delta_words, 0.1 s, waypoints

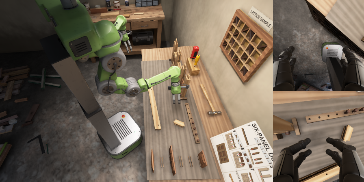R 242 887 598, 16 96 -23, -17 -20 -96, 42, tips 18 -29 147, 18 29 147, -18 29 146, -18 -29 147. L -163 759 1133, 0 100 0, 58 0 -81, 126, tips 18 74 147, 18 -74 147, -18 -74 147, -18 74 147. Base. Camera 989, -6 78 62, 100 8 0

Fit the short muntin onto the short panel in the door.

R right 1 down 15 near 132 tipaway 15 cw 18 tipleft 7 open 1t500500500i500498499m500500500r500500500 L away 1 tipaway 0 B500500500
